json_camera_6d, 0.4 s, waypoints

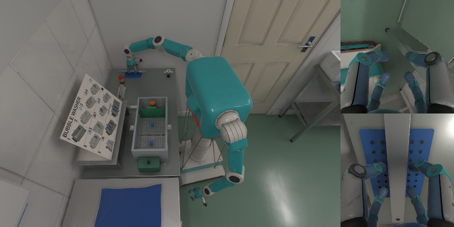R -336 -386 1582, 0 61 79, -71 56 -42, 53, tips 0 -33 123, 33 0 123, 0 33 123, -33 0 123. L 174 622 1363, -46 48 74, -39 64 -66, 40, tips 0 27 123, 26 0 123, 0 -26 123, -26 0 123. Base. Camera 1883, -1 -59 -81
{"right": {"position": [-0.336, -0.386, 1.582], "rotation": [0.699, 0.567, -0.436, -0.715, 0.557, -0.423], "gripper": 0.053, "thumb": [0.000, -0.033, 0.123], "index": [0.033, 0.000, 0.123], "middle": [0.000, 0.033, 0.123], "ring": [-0.033, 0.000, 0.123]}, "left": {"position": [0.174, 0.622, 1.363], "rotation": [0.795, 0.596, 0.109, -0.389, 0.640, -0.663], "gripper": 0.040, "thumb": [0.000, 0.027, 0.123], "index": [0.026, 0.000, 0.123], "middle": [0.000, -0.026, 0.123], "ring": [-0.026, 0.000, 0.123]}, "base": [0.000, 0.000, 0.000]}

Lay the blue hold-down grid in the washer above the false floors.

{"right": {"position": [-0.336, -0.385, 1.581], "rotation": [0.706, 0.565, -0.427, -0.709, 0.565, -0.422], "gripper": 0.024, "thumb": [0.000, -0.020, 0.121], "index": [0.017, 0.000, 0.120], "middle": [0.000, 0.017, 0.120], "ring": [-0.017, 0.000, 0.120]}, "left": {"position": [0.174, 0.622, 1.363], "rotation": [0.795, 0.596, 0.109, -0.389, 0.640, -0.663], "gripper": 0.039, "thumb": [0.000, 0.027, 0.123], "index": [0.027, 0.000, 0.123], "middle": [0.000, -0.027, 0.123], "ring": [-0.027, 0.000, 0.123]}, "base": [0.000, 0.000, 0.000]}
